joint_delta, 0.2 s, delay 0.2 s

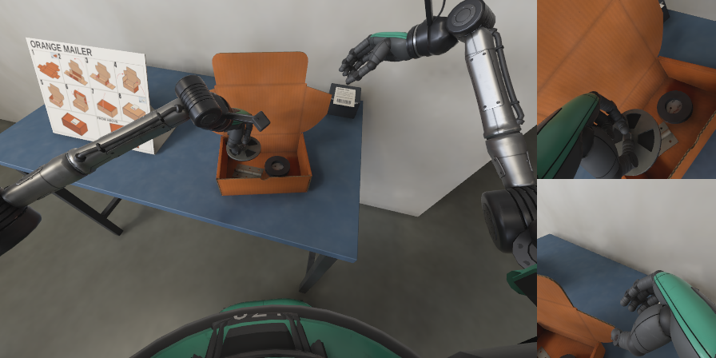R joints 45 39 -12 85 69 -74 26, 610 -251 275, 2 64 -77, 100 -3 0, 34, tips 15 22 125, 21 71 125, 4 71 126, -13 73 122, -27 75 110. L joints 61 33 -66 106 41 -72 42, 507 23 146, 0 0 -100, -91 41 1, 2, tips 17 -33 108, 19 -56 109, 7 -45 62, -10 -43 56, -22 -42 51. Torso joints 303. Base. Head -5 50. Camera 106 -7 549, 59 -6 -81, -9 -100 1

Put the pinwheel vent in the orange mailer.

R500500499500498501501501t500500500i500501501m500500500r500500500l500500500 L488490493467487528490498t502482487i504519485m500500500r500500500l500500500 B500500500 E501500
